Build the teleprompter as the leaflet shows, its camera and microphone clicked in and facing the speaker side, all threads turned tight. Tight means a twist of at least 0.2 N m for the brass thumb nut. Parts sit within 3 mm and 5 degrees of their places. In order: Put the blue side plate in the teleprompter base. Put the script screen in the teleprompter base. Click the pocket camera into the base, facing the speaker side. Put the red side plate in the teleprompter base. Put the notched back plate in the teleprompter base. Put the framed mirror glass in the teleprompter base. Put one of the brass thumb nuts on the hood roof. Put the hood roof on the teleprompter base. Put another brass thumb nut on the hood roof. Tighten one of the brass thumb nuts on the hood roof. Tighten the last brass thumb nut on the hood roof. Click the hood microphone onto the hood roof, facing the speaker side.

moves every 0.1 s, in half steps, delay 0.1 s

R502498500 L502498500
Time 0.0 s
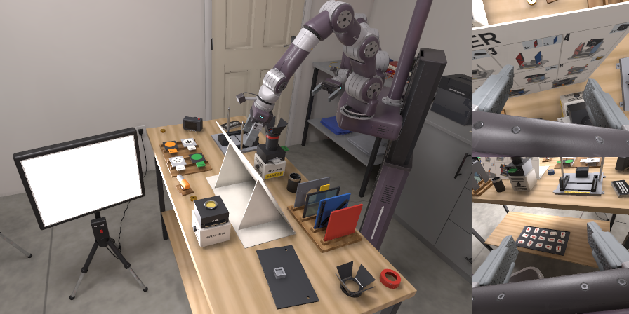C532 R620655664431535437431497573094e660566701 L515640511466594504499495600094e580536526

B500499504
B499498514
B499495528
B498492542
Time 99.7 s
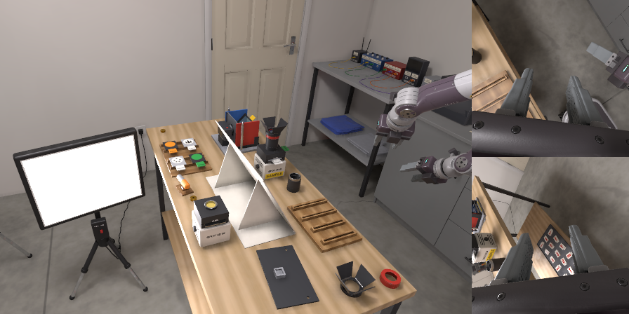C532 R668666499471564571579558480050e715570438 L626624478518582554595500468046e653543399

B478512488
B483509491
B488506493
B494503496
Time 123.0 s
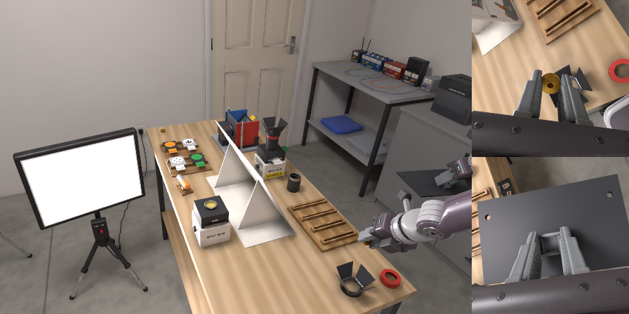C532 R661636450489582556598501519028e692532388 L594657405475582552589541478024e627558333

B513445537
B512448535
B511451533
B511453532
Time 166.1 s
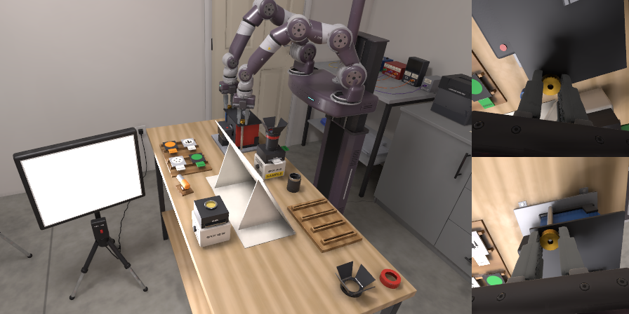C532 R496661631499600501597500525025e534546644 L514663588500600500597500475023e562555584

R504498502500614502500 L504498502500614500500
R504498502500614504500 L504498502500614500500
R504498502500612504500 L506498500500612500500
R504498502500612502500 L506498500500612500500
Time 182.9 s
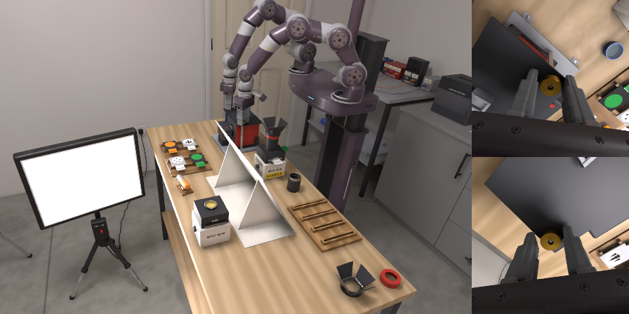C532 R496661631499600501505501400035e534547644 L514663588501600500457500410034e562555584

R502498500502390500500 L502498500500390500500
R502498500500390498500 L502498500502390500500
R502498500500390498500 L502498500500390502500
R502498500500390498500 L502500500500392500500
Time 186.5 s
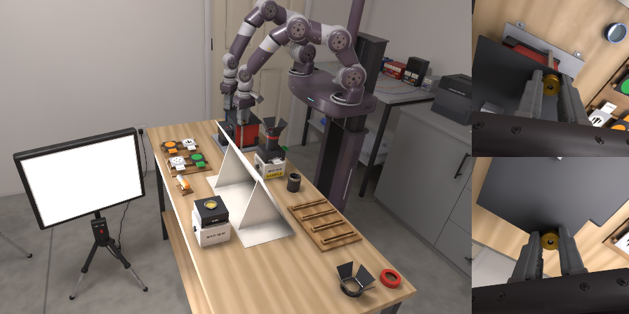C532 R496661631499600502450501413025e536548644 L514663588501600500415501447023e562555584

R502498502500612502500 L504498500500612500500
R502498502500612502500 L504498502500612500500
R504498502498612502500 L504498502500614500500
R504498500498612502500 L504498502500614500500
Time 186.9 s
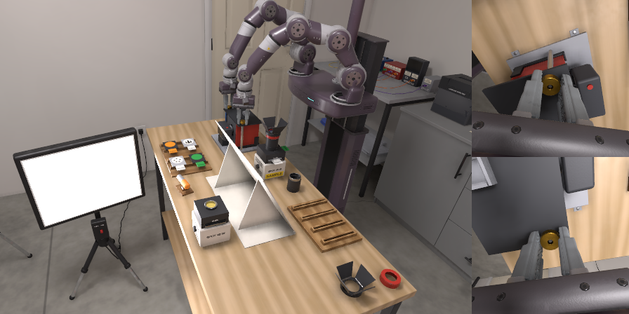C532 R496661631499600502403499476025e536548644 L514663588501600500403501524024e562555584

R504498500500612502500 L504498500500612500500
R504498500500612502500 L504498498500612500500
R504498500500610502500 L502498498500612500500
R504498500500604502500 L502498498500604500500
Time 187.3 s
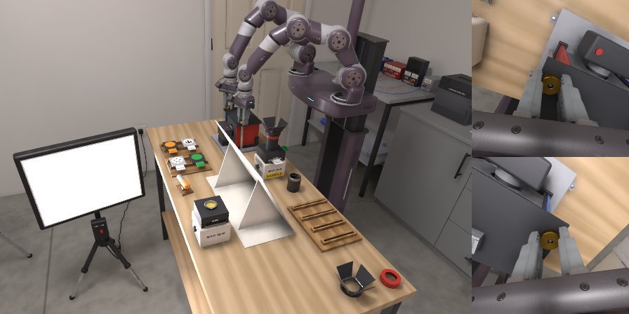C532 R496661631499600501415498553025e536548645 L514663589501600500451501587024e562555584

R504498498500568502500 L504500500500568500500
R502498498
R502498498500504500500
hold
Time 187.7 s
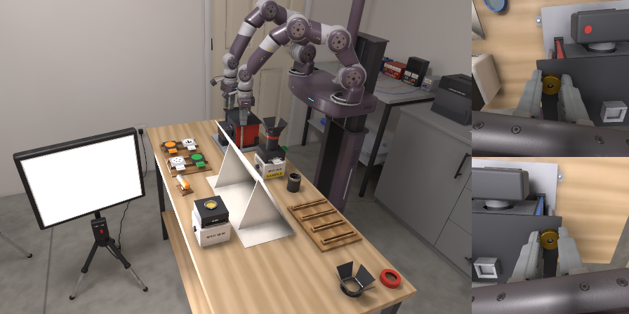C532 R497661631499600502443498582024e536548645 L514663589501600499488501599025e562555584

R502498500500500500514 L502498500500502500513
hold
hold
hold
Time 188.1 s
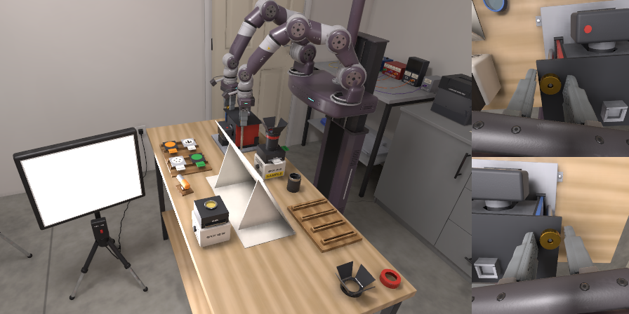C532 R496661631499600502443498582038e536548645 L514663589501600499489501599038e562555584

R502496500
R502488498 L502490500
R502476500 L502476500
R500462504498500502500 L502458500500498502500
R495452510494500506500 L502444500502494506500
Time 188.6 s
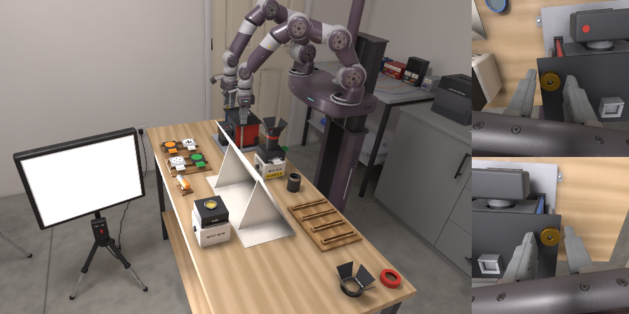C532 R496658631499600502443498582038e537547645 L514660589501600499488501599038e563554584

R480456528491502513500 L500436500503486514500
R465468545485502521510 L498434500504480522500
R454484556478502528500 L494434500506472532500
R450494558476502532500 L492436501511464537540
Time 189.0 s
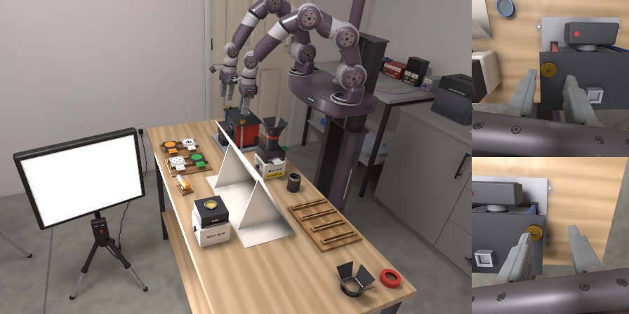C532 R491650638487599493444499583048e541541652 L513647589488599501477496597038e571545583

R459500549482504529500 L492438501513462539540
R474502532487502521500 L492440501517464539540
R489500513495500510500 L492440501519466539516
R498498502498500504500 L494442498519470535500
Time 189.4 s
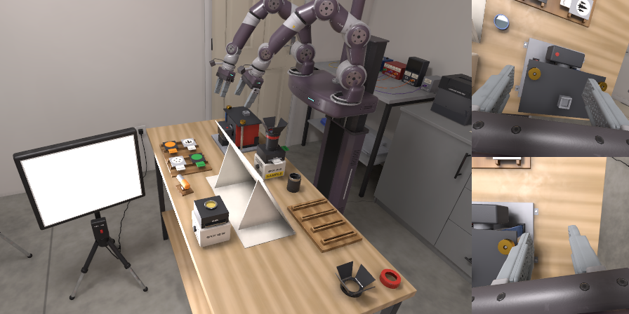C532 R483651647470594481446499584048e543542661 L511634589460591504456477587094e584536581

L496454500514478527500
L498468500511486517500
L500484500507494510500
hold
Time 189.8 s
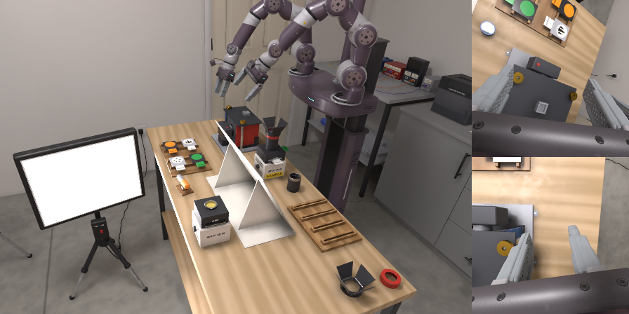C532 R483651647470593481446499584048e543543661 L510626589443582506449459576094e594531580

hold
hold
B500501500
B499503499
B497507497
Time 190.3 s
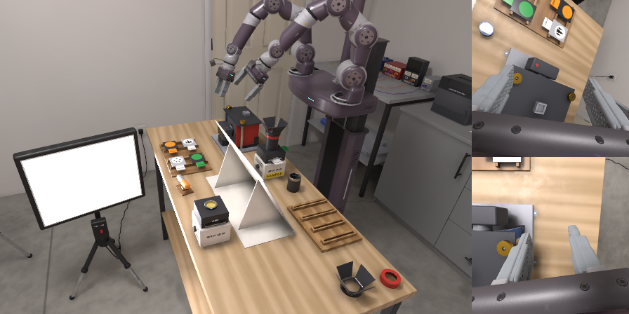C532 R483651647470593481446499584048e543542661 L510626589443582506449459576094e594531580

B495512495
B494516494
L506498496500500500500 B493520493
B491524492
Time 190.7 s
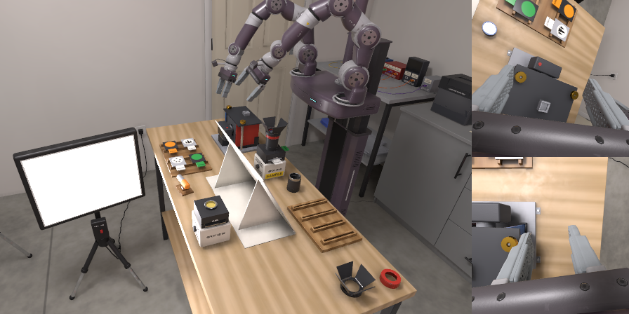C532 R487651645469593482447499585048e549542657 L513626586443582507451459577094e598531575

B490528490
B489531489
B487535487
B486538486
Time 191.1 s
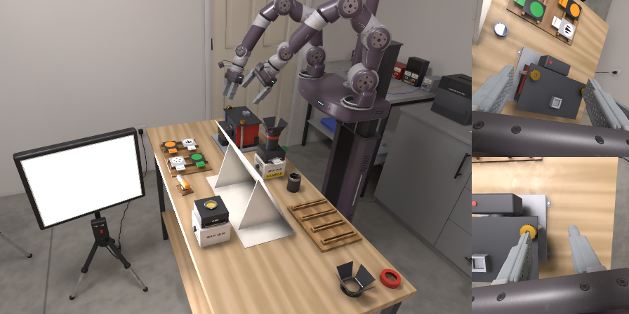C532 R495651640469593482449499586048e556542651 L519626580444582508452460578094e603531568

B485541485
B484546484
L504498498 B482549482
B481552481
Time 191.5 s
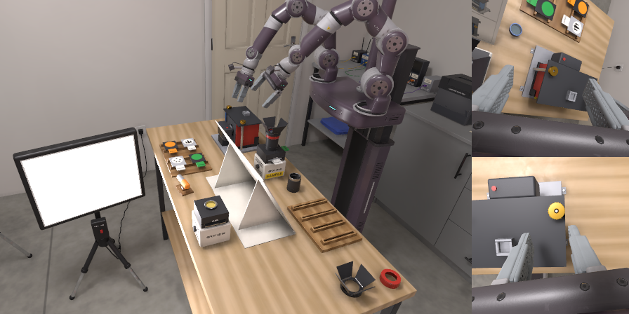C532 R510651630468593484454499589048e573542636 L531626569444582511457460581094e616531551

B481554480
B480556480
B479559479
B478562478
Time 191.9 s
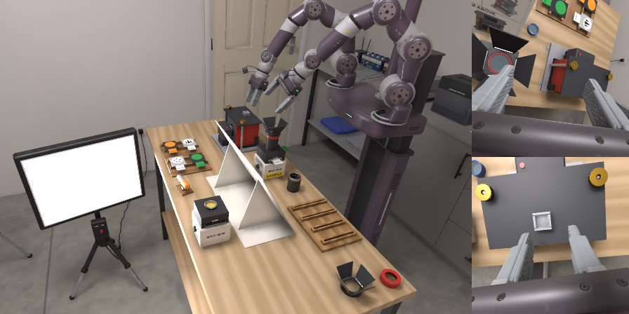C532 R526651617467593486459499591048e590543620 L544626556445582514461460583094e627531532

B478565476
B477566476
B476567476
B475569475
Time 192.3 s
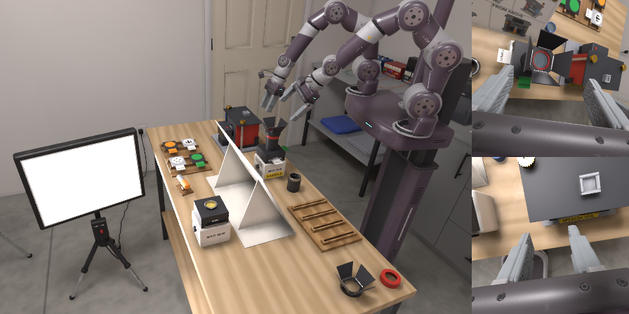C532 R542651603466593488464499593048e604542604 L556626541446582518467460585094e637531515

B475571474
B475573474
B475572474
B474574473
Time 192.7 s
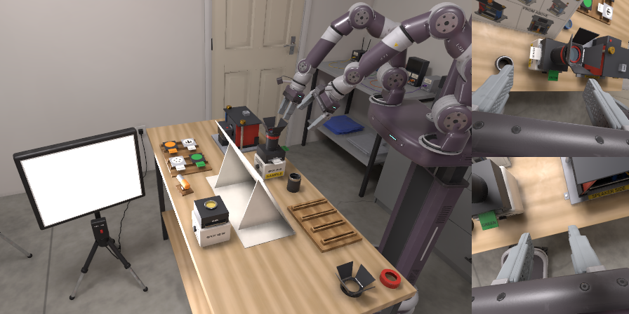C532 R561651585465593491472499596048e622543581 L570626521447582522473460587094e648531489

B475573473
B475573474
B474574473
B474573473
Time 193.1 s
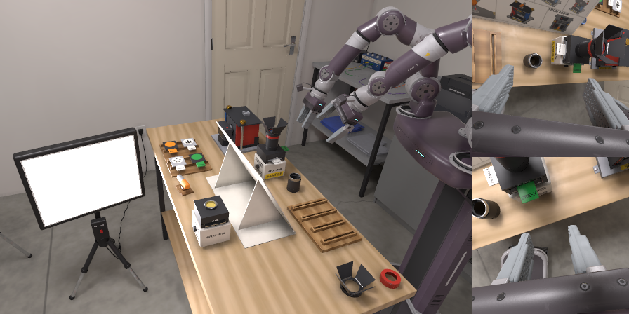C532 R580651562465593494480499598048e644543549 L584626498450582526481460589094e660531455

B474573474
B475571475
B476570475
B476569475
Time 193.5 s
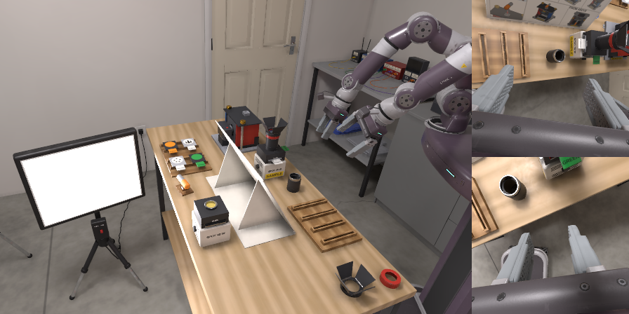C532 R597650539464593497488499599048e658543523 L595626475452582530488459591094e668531428

B476569475
B476567475
B478563477
B478562478
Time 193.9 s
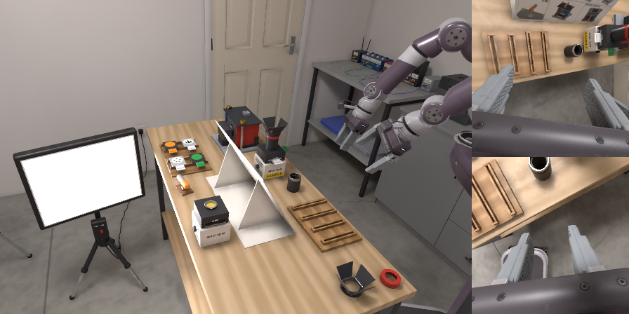C532 R610651518464593499495499600048e670543497 L604626454454582534495459591094e672531401

B479560479
B480557479
B481554480
B481551481
